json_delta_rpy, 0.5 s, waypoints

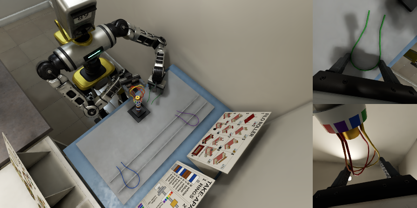R 400 29 302, 81 -27 53, 31 95 1, 78. L 373 224 24, 0 0 -100, -94 -34 0, 82. Base. Camera 734 -232 984, -26 35 -90, 72 69 6

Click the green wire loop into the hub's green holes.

{"right": {"position": {"x": 1.8, "y": 0.4, "z": -0.7}, "rotation": {"roll": 0.1, "pitch": 0.8, "yaw": 0.0}, "grip": 0.63}, "left": {"position": {"x": 1.4, "y": 0.2, "z": -1.0}, "rotation": {"roll": 0.0, "pitch": 0.0, "yaw": -0.1}, "grip": 0.65}, "base": {"forward": -0.2, "left": -0.2, "turn_left": 0.0}}
